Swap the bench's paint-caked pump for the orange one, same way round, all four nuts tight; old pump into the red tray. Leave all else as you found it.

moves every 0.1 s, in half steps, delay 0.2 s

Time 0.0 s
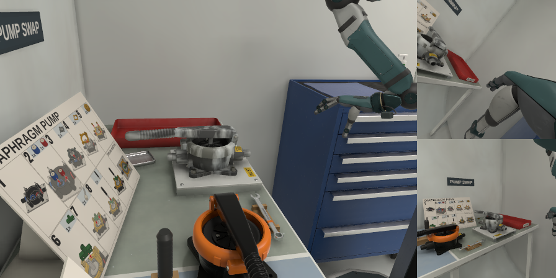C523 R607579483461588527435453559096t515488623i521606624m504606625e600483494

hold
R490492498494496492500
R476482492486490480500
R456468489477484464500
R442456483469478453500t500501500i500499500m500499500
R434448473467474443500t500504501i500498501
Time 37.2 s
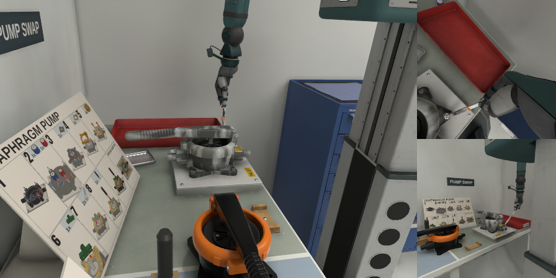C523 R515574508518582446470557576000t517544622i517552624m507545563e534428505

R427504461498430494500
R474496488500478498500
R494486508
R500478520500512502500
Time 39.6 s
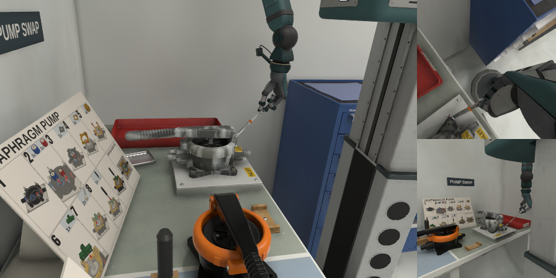C523 R549573489441579480572562532000t517544622i517552624m507545563e539430510

R471506535504452496500
R449496579504406490500
R432490597504382488500
R416492587502378490500
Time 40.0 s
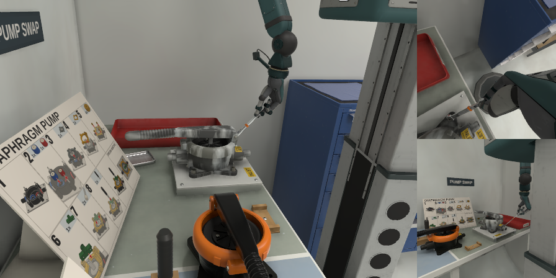C523 R545575491446579471562561550000t517544622i517552624m507545563e536435509

R397494568502378490500
R383494548502376492500
R374496524502376494500
R370498496502376496500t502526486
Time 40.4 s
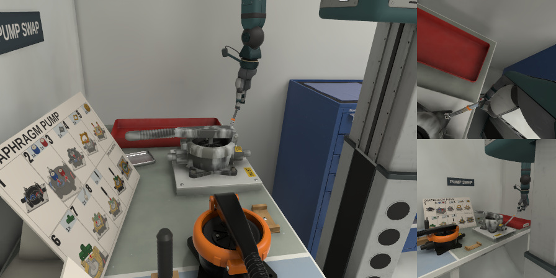C523 R528574506492582443505558582000t517544622i517552624m507545563e539427509

R367502468500376494500
R381506450498386492500
R427502463498430494500
R478494490500478500500
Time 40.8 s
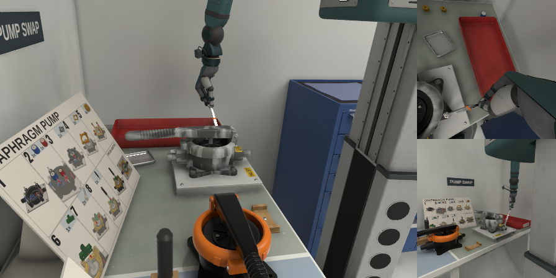C523 R503574505542581458442559556000t517544622i517552624m507545563e528431498

R496484508
R496478518500510502500
R527482540500550500500
R571490557500592498500
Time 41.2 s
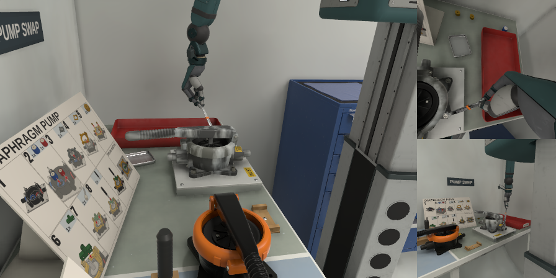C523 R497572503550580467433560545000t517544622i517552624m507545563e524433492

R613498558498616500500
R627498536500620500500
R634500506500620500500
R632500476500620500500
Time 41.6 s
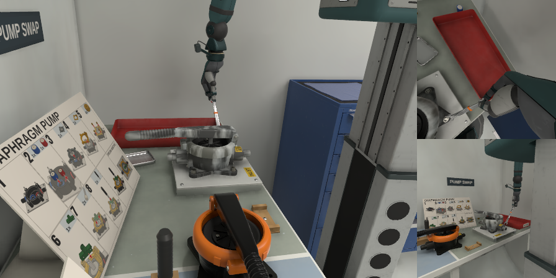C523 R512571512519580443474560576000t517544622i517552624m507545563e532428502

R629500450500620500500
R621502426498622500500
R602502402498620500500
R578502389498612500500
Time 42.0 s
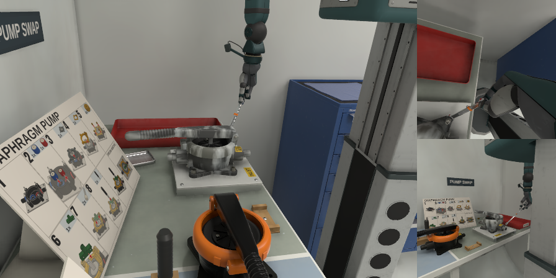C523 R537570507469580449541560569000t517544622i517552624m507545563e543423511

R545500421500572500500
hold
hold
R498498504498500498500
